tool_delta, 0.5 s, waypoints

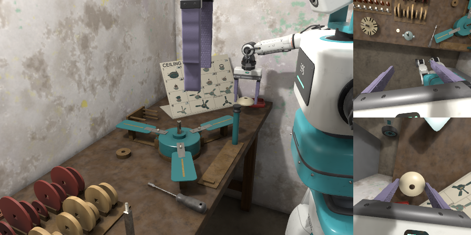R 333 535 1368, -1 100 1, -92 -1 38, 89. L 35 133 489, 0 100 0, 22 0 98, 128. Base. Camera 626, -1 41 91, 100 3 0

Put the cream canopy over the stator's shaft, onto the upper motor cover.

R668573449501501435491 L500500500 B500500500
